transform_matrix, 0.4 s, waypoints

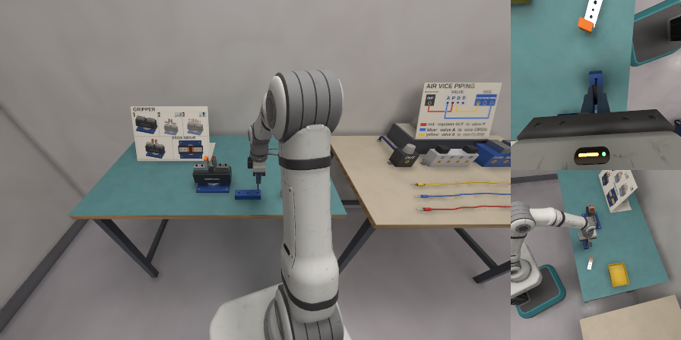R 545 -50 111, 0 0 -100, -96 28 0, 4. Base. Head -17 41. Camera 4 126 669, 72 -21 -66, -29 -96 0
matrix: -0.281 -0.960 -0.003 0.545 -0.960 0.281 0.005 -0.050 -0.004 0.004 -1.000 0.111; gripper: 0.004
base: 0.000 0.000 0.000
head: -0.290 0.722

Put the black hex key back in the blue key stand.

matrix: -0.280 -0.960 -0.003 0.545 -0.960 0.280 0.005 -0.049 -0.004 0.004 -1.000 0.094; gripper: 0.000
head: -0.290 0.721
